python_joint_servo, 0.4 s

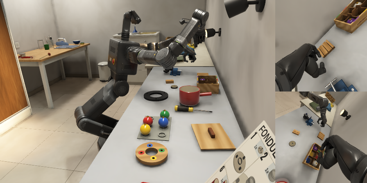R joints 111 81 -53 84 117 -110 -36, 385 -467 1083, 0 0 -100, 57 82 0, 1, tips 18 34 107, 19 59 108, 7 43 74, -10 40 66, -22 39 60. L joints 91 2 -66 75 61 -75 21, 576 -130 894, 0 0 -100, -69 73 0, 9, tips 17 -30 107, 18 -65 108, 6 -43 74, -10 -40 66, -22 -39 60. Torso joints 168. Base. Camera -442 -1592 1316, 32 88 -35, 93 -36 -5
right.servo_j([1.935, 1.419, -0.929, 1.463, 2.038, -1.918, -0.632])
right.gripper.move(0.001)
right.move_thumb(0.018, 0.034, 0.107)
right.move_index(0.019, 0.059, 0.108)
right.move_middle(0.007, 0.043, 0.074)
right.move_ring(-0.010, 0.040, 0.066)
right.move_little(-0.022, 0.039, 0.060)
left.servo_j([1.596, 0.033, -1.151, 1.309, 1.061, -1.315, 0.366])
left.gripper.move(0.009)
left.move_thumb(0.017, -0.030, 0.107)
left.move_index(0.018, -0.065, 0.108)
left.move_middle(0.006, -0.043, 0.074)
left.move_ring(-0.010, -0.040, 0.066)
left.move_little(-0.022, -0.039, 0.060)
torso.move(0.168)
base.move(0.000, 0.000, 0.000)

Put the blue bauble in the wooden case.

right.servo_j([1.935, 1.418, -0.929, 1.467, 2.039, -1.916, -0.628])
right.move_thumb(0.018, 0.035, 0.107)
right.move_index(0.019, 0.058, 0.108)
right.move_middle(0.006, 0.043, 0.073)
right.move_little(-0.021, 0.039, 0.060)
left.servo_j([1.595, 0.036, -1.150, 1.311, 1.061, -1.316, 0.365])
left.move_thumb(0.017, -0.029, 0.107)
left.move_index(0.017, -0.064, 0.108)
left.move_little(-0.021, -0.039, 0.060)
base.move(-0.025, -0.047, -0.215)
